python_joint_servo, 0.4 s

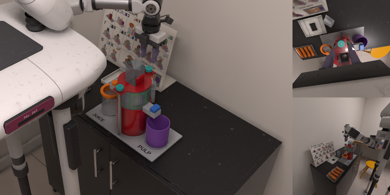R joints -63 112 73 115 63 95 -58, 642 -2 317, 0 0 -100, 3 -100 0, 42. Torso joints 670. Base. Camera -380 -844 1267, 58 48 -66, 67 -74 5
arm.servo_j([-1.102, 1.954, 1.277, 2.011, 1.097, 1.656, -1.017])
arm.gripper.move(0.042)
torso.move(0.670)
base.move(0.000, 0.000, 0.000)

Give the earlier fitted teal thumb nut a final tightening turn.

arm.servo_j([-1.091, 1.885, 1.360, 2.062, 1.192, 1.601, -1.267])
